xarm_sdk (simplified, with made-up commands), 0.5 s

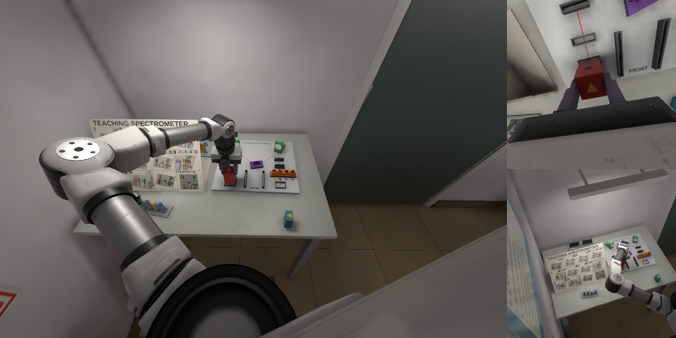R 748 -103 86, 1 0 -100, -39 -92 0, 43. Base. Head -20 48. Camera 244 -27 655, 63 -23 -74, -34 -94 0
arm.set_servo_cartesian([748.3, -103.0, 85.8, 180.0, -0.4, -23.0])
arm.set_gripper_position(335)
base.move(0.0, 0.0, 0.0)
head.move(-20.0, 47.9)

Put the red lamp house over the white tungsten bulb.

arm.set_servo_cartesian([748.4, -102.5, 72.6, 179.8, -0.8, -23.0])
arm.set_gripper_position(262)
base.move(0.2, 0.0, 0.0)
